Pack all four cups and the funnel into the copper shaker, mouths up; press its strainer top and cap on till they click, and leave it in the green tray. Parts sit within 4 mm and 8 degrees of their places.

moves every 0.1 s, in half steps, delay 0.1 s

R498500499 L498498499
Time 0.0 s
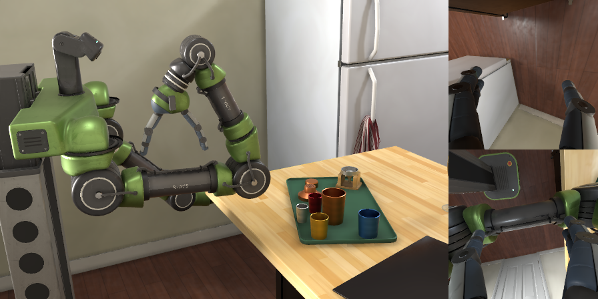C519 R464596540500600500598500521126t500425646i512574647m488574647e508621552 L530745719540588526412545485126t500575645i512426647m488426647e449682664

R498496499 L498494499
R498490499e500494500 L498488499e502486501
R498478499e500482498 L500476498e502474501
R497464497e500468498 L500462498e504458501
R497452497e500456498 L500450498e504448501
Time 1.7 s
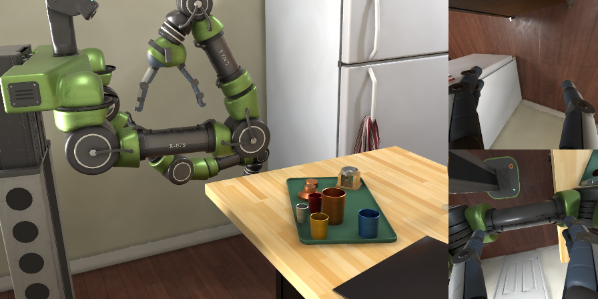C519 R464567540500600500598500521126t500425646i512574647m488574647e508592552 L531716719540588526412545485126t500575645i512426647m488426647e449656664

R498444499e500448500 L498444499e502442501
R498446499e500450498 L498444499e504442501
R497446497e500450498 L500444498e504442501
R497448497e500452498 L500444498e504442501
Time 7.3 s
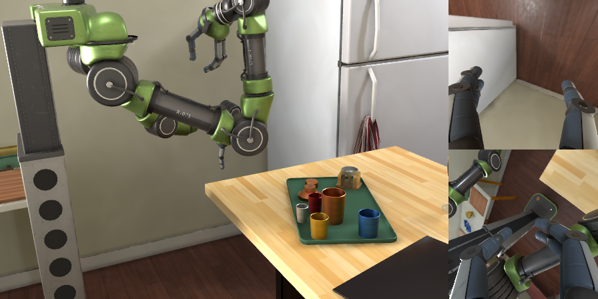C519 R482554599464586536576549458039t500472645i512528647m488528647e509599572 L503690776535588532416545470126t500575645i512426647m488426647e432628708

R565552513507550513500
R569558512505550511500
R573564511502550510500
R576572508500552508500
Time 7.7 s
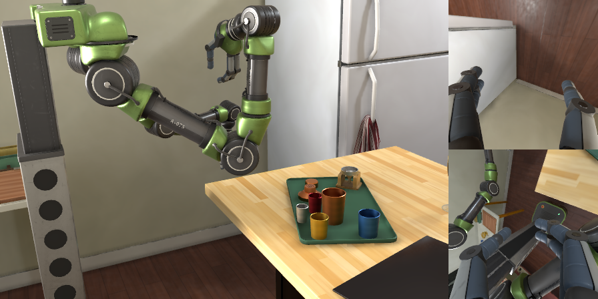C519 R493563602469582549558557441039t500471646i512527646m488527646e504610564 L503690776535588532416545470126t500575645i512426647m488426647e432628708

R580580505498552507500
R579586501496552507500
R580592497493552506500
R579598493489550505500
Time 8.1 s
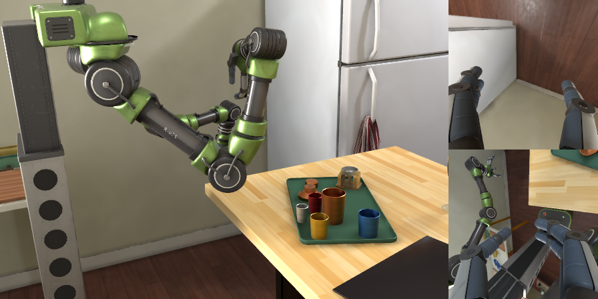C519 R506576603480581555536558427039t500471646i512527646m488527646e496620561 L503690776535588532416545470126t500575645i512426647m488426647e432628708

R578604489485550506500
R577608485481548507500
R574608481479548507500
R572608476475546506500
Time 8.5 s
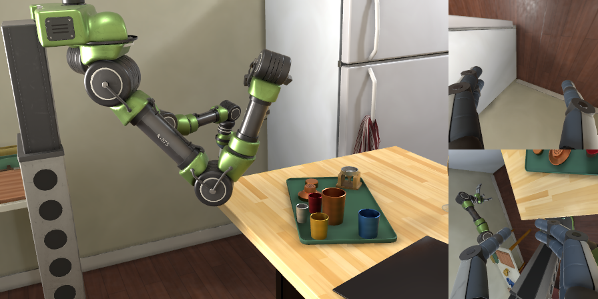C519 R520593601491585552512553416039t500471646i512527646m488527646e486629560 L503690776535588532416545470126t500575645i512426647m488426647e432628708

R569608470475546506500
R565608465473544507500
R562608460471544507500
R561604454469542508500
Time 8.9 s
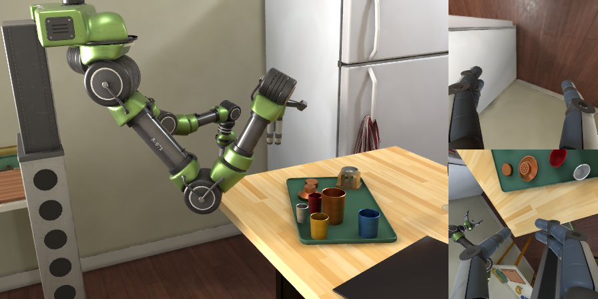C519 R531611596499591541488541409039t500471646i512527646m488527646e479635561 L503690776535588532416545470126t500575645i512426647m488426647e432628708

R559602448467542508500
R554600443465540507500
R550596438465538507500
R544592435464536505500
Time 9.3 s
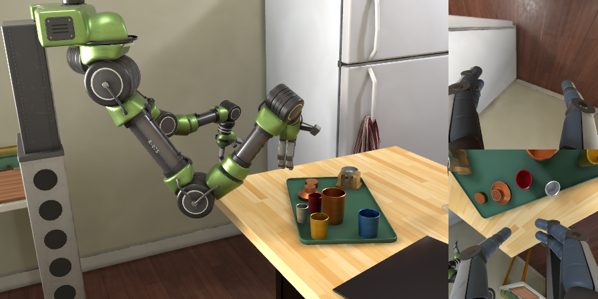C519 R541628588501597524465523409039t500471646i512527646m488527646e474638562 L503690776535588532416545470126t500575645i512426647m488426647e432628708

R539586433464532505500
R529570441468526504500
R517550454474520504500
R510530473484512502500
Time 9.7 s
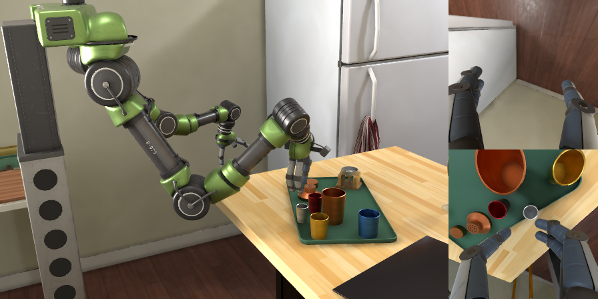C519 R547641577500600505450505414039t500471646i512527646m488527646e471640562 L503690776535588532416545470126t500575645i512426647m488426647e432628708

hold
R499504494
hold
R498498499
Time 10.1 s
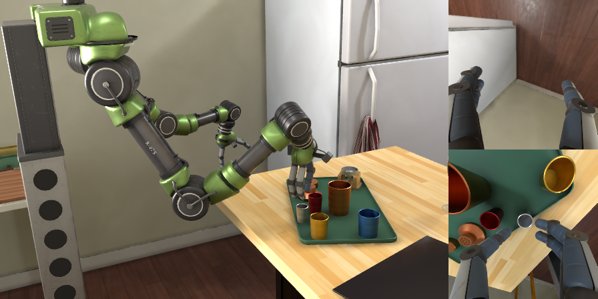C519 R548644575500600500446500416039t500471646i512527646m488527646e470640563 L503690776535588532416545470126t500575645i512426647m488426647e432628708

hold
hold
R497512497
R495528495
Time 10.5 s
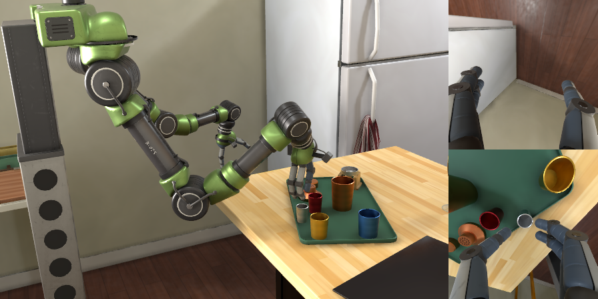C519 R548644574500600500446500416039t500471646i512527646m488527646e470640563 L503690776535588532416545470126t500575645i512426647m488426647e432628708

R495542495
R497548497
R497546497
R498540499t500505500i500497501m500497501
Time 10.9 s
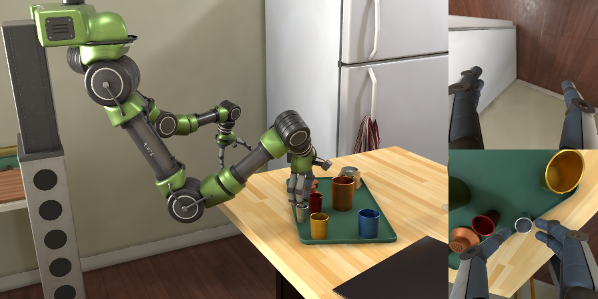C519 R548651574500600500446500416039t500471646i512527646m488527646e467642563 L503690776535588532416545470126t500575645i512426647m488426647e432628708

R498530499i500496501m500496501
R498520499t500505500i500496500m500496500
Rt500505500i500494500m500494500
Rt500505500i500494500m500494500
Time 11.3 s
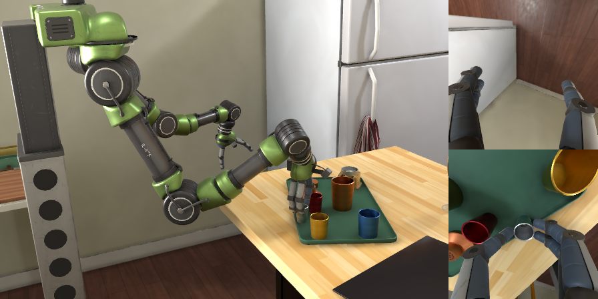C519 R548655574500600500446500416030t500476646i512524647m488524647e464643563 L503690776535588532416545470126t500575645i512426647m488426647e432628708

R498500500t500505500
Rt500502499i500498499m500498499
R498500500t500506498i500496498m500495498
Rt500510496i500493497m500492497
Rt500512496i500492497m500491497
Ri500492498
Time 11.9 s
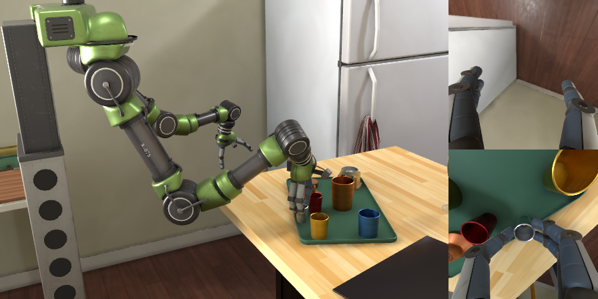C519 R548656574500600500446500416025t500479645i512521646m488522647e464644563 L503690776535588532416545470126t500575645i512426647m488426647e432628708

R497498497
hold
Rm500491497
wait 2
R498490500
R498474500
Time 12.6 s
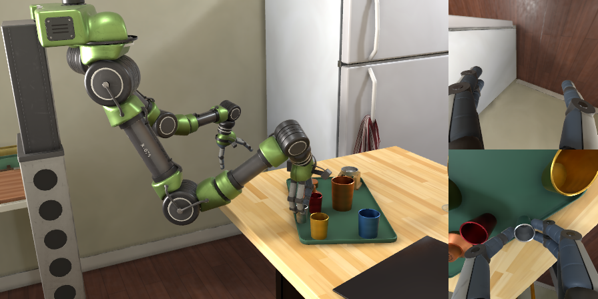C519 R548656574500600500446500416025t500479645i512521647m488521647e464644563 L503690776535588532416545470126t500575645i512426647m488426647e432628708

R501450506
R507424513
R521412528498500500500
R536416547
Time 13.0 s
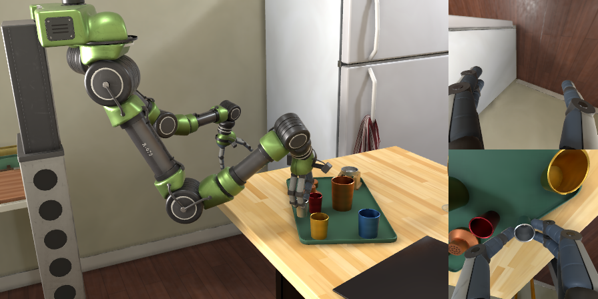C519 R548650574500600500446500416025t500479645i512521647m488521647e467642563 L503690776535588532416545470126t500575645i512426647m488426647e432628708

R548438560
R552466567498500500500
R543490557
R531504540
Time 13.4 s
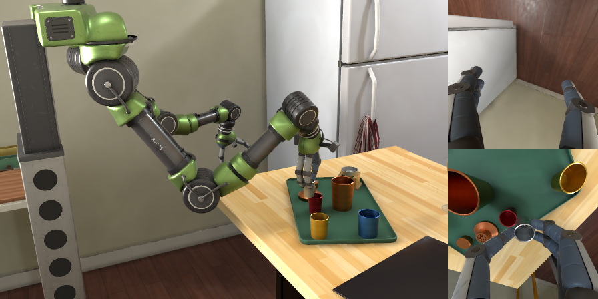C519 R554639581499600499446499416025t500479645i512521647m488521647e478636566 L503690776535588532416545470126t500575645i512426647m488426647e432628708

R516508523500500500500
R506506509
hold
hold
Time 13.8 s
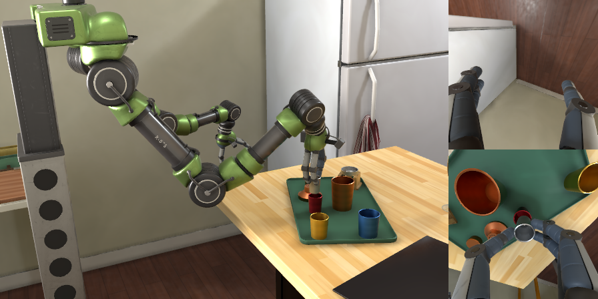C519 R559640588499600498446498416025t500479645i512521647m488521647e480634569 L503690776535588532416545470126t500575645i512426647m488426647e432628707

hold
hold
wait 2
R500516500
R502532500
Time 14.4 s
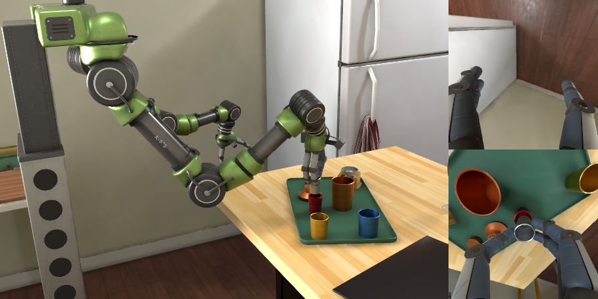C519 R559640588499600498446498416025t500479645i512521647m488521647e480634569 L503690776535588532416545470126t500575645i512426647m488426647e432628708

R502548500
R500550500t500508497i500494498m500493498
R498542499t500503499i500498499m500498499
R498530499t500499500i500501500m500501500
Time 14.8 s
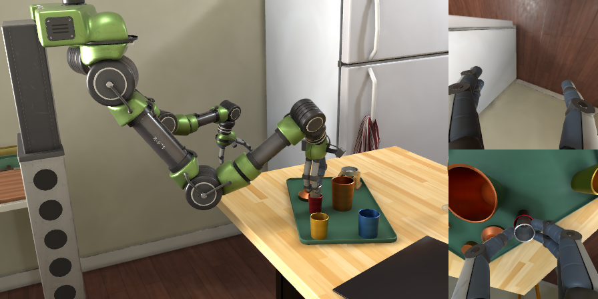C519 R560647588499600498446498416025t500479645i512521647m488522647e478636569 L503690776535588532416545470126t500575645i512426647m488426647e432628708

R498516499t500498500i500502500m500502500
Rt500497500i500503500m500503500
Rt500496500i500504500m500504500
Rt500491500i500508500m500508500
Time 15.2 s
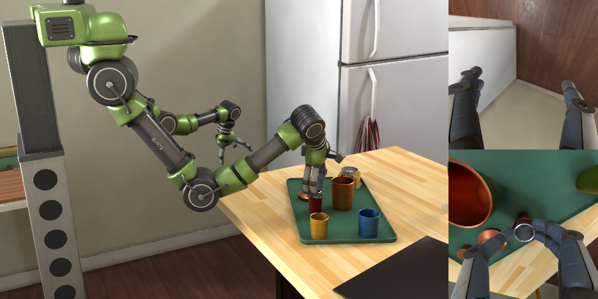C519 R560650588499600498446498416031t500476645i512523647m488524647e476637568 L503690776535588532416545470126t500575645i512426647m488426647e432628707

Rm500506500
hold
R498502499
R496506499504500499500
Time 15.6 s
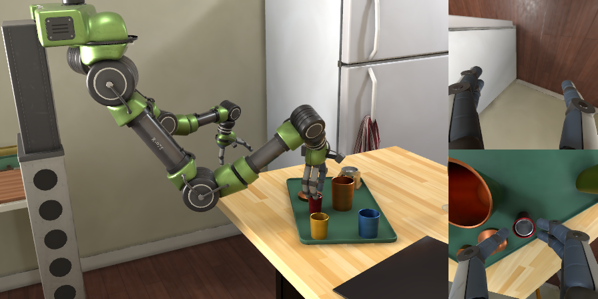C519 R560650588499600498446498416045t500468645i512530647m488531647e476637568 L503690776535588532416545470126t500575645i512426647m488426647e432628707

R496512499
R496514499503500497500
R498514499t500505500i500495500m500495500
R500512498
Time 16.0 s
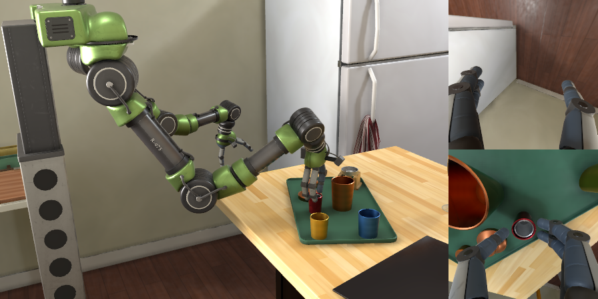C519 R560652588500600500446500416046t500468645i512531647m488531647e475638568 L503690776535588532416545470126t500575645i512426647m488426647e432628708

R500510498i500495500m500495500
Rt500505500i500495500m500495500
Rt500505500i500495500m500495500
Rt500499500i500498500m500499500
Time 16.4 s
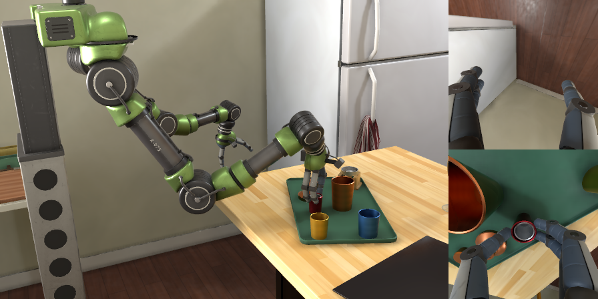C519 R560654588500600500446500416035t500473646i512525647m488526647e474638568 L503690776535588532416545470126t500575645i512426647m488426647e432628708

Rt500503499i500497499m500497499
Rt500508498i500494498m500494498
R498496500t500512497i500492498m500492498
R498482499500502500500m500492498
R496460493500504500500t500511497i500492498m500491498
R496432474500514500500
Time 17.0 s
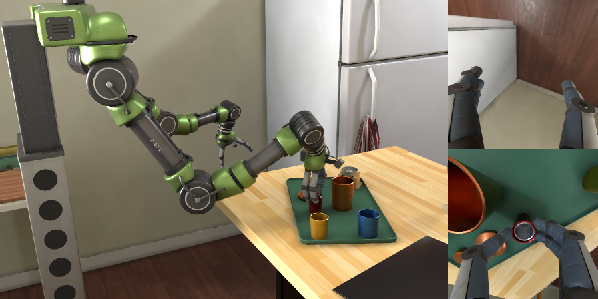C519 R560654588500600500446500416033t500474645i512524647m488525647e474638568 L503690776535588532416545470126t500575645i512426647m488426647e432628708

R494412452500526500500
R492412419499536502500
R487426392499540502500
R486448371499542502500
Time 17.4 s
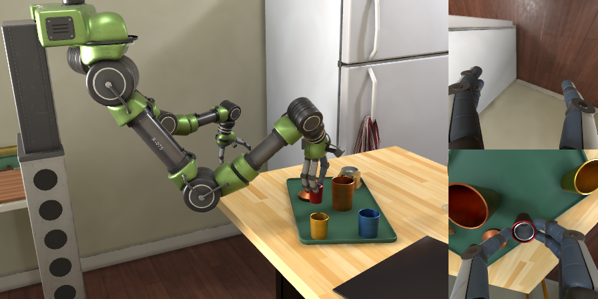C519 R559642582500600500437500422033t500474645i512524647m488525647e477636566 L503690776535588532416545470126t500575645i512426647m488426647e432628708

R485466366499542502500
R485482374498538500500
R487494392498532500500
R491504422
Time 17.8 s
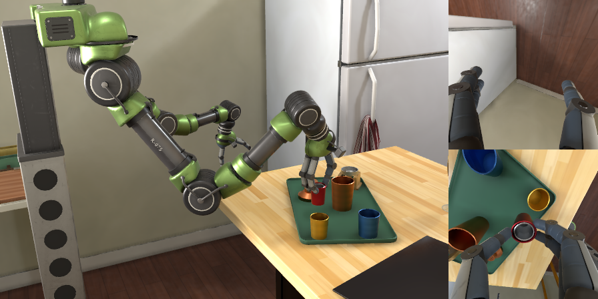C519 R557636564499600500423499437033t500474645i512524647m488525647e478635558 L503690776535588532416545470126t500575645i512426647m488426647e432628708

R494510450500512500500
R496510474
hold
hold
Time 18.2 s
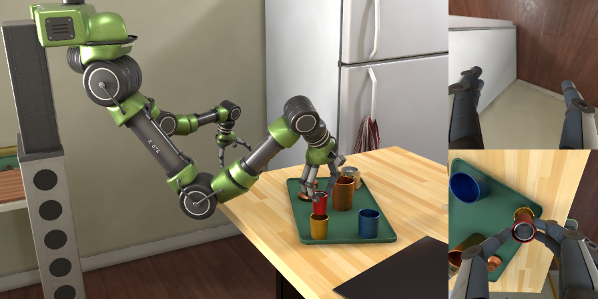C519 R556636551499600500415499447033t500474645i512524647m488525647e477636554 L503690776535588532416545470126t500575645i512426647m488426647e432628708

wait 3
R498498500
hold
hold
R498510500
R498524500
